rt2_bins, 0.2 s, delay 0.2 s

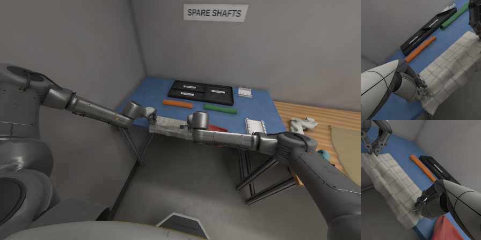R 630 56 39, 4 0 -100, 95 30 4, 0, tips 20 58 129, 27 61 136, 5 57 135, -11 53 132. L 640 310 40, 3 0 -100, -98 17 -3, 0, tips 17 -43 134, 26 -53 136, 5 -52 136, -11 -51 132. Base. Head 12 46. Camera 136 19 635, 68 14 -72, 21 -98 0

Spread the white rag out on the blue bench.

0 127 128 124 128 128 128 255 128 128 128 128 128 128 128 128 128 128 128 128 127 128 124 128 128 128 255 128 128 128 128 128 128 128 128 128 128 128 128 128 128 128 128 128
